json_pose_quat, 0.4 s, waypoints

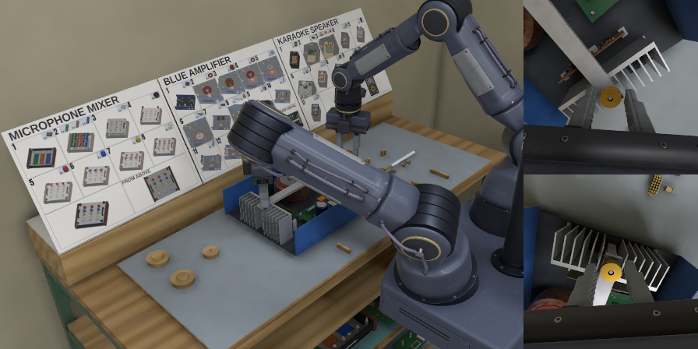R 516 -124 958, 0 0 -100, -93 -38 0, 34. L 518 190 957, 0 0 -100, -75 66 1, 34. Base. Camera -377 949 1730, 65 -55 -51, -67 -74 -6
{"right": {"position": [0.516, -0.124, 0.958], "rotation": [0.003, 0.831, -0.557, 0.000], "gripper": 0.034}, "left": {"position": [0.518, 0.190, 0.957], "rotation": [0.001, 0.410, -0.912, -0.003], "gripper": 0.034}, "base": [0.000, 0.000, 0.000]}

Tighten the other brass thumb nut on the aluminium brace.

{"right": {"position": [0.515, -0.124, 0.957], "rotation": [0.001, 0.991, -0.135, -0.002]}, "left": {"rotation": [-0.001, 0.770, -0.638, -0.001]}}
